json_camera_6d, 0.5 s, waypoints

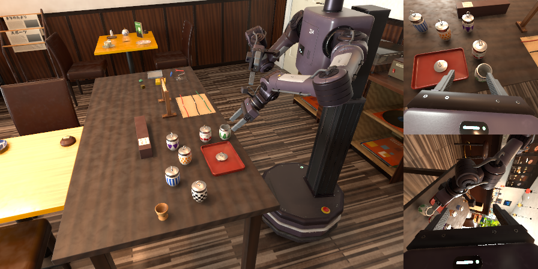R 226 -268 1114, -23 82 -53, 3 -54 -84, 104. L 144 -50 1151, -67 62 41, 1 -54 84, 75. Camera 1502, -4 -82 -57
{"right": {"position": [0.226, -0.268, 1.114], "rotation": [0.974, 0.207, -0.097, 0.030, -0.535, -0.844], "gripper": 0.104}, "left": {"position": [0.144, -0.050, 1.151], "rotation": [-0.745, -0.563, -0.357, 0.008, -0.543, 0.840], "gripper": 0.075}}

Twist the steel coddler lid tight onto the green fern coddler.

{"right": {"position": [0.180, -0.188, 1.174], "rotation": [0.582, -0.208, -0.786, -0.779, -0.421, -0.465], "gripper": 0.101}, "left": {"position": [0.112, -0.003, 1.103], "rotation": [-0.824, -0.417, -0.383, -0.115, -0.540, 0.834], "gripper": 0.064}}
